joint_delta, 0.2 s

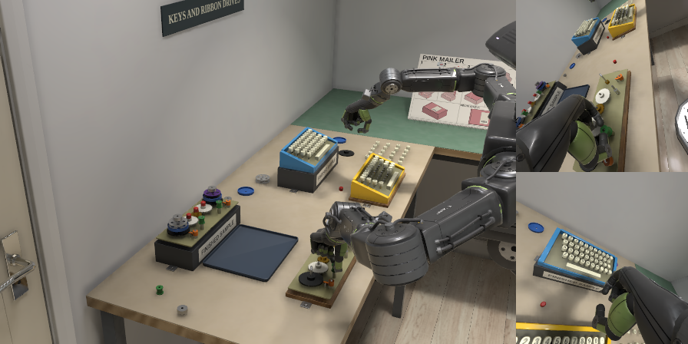R joints 106 76 -107 97 67 -60 48, 522 -459 998, 0 0 -100, 94 -33 0, 9, tips 17 30 106, 18 65 108, 6 43 74, -10 40 66, -22 39 59. L joints 81 64 -103 123 68 -38 12, 397 165 877, -1 0 -100, -59 81 0, 6, tips 16 -29 107, 18 -56 109, 7 -44 68, -10 -42 60, -21 -40 54. Torso joints 425. Base. Camera 65 1360 1687, 37 -83 -41, -91 -41 0

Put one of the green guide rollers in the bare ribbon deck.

R500500500500500500500501t500500500i500500500m500500500r500501499l501500500 L499501500500499501500496t501498498i501505497m500500500r500500500l500500501 B500500500
